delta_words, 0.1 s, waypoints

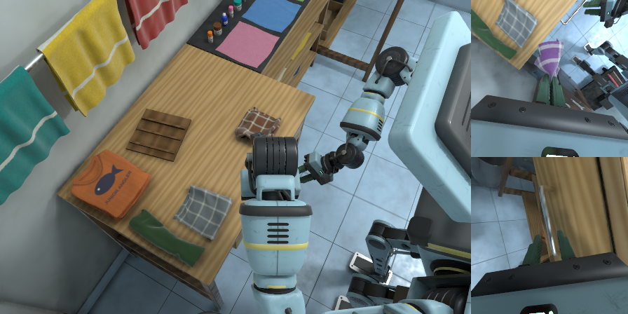R 186 1113 522, -76 64 -5, -62 -70 35, 31. L 55 721 280, 0 100 1, 100 0 2, 4. Base. Camera 1811, -1 88 48, 100 2 0

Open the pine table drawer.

R left 15 down 10 tipaway 0 close 3 L right 0 cw 1 open 1 B501500500
